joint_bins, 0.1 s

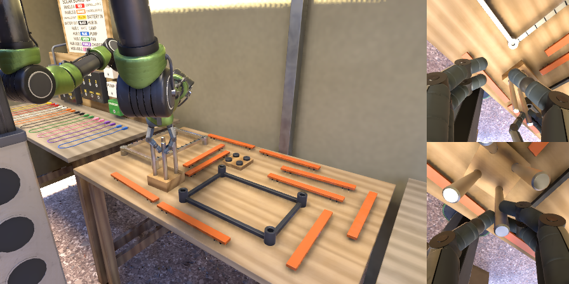R joints -34 8 80 39 -96 81, 390 74 162, 0 0 -100, 71 -70 0, 4, tips 0 -10 144, 12 10 145, -12 11 146. L joints 18 -7 112 35 -85 120, 448 273 251, 0 0 -100, 71 -71 0, 26, tips 0 22 145, 12 -21 147, -12 -21 147. Torso joints 816. Base. Camera -206 -628 557, 72 58 -38, 62 -78 -1

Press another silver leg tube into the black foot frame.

128 128 136 129 122 133 0 128 128 128 128 128 128 128 128 128 125 127 128 127 130 130 53 128 128 128 128 128 128 128 128 128 128 128 128 128
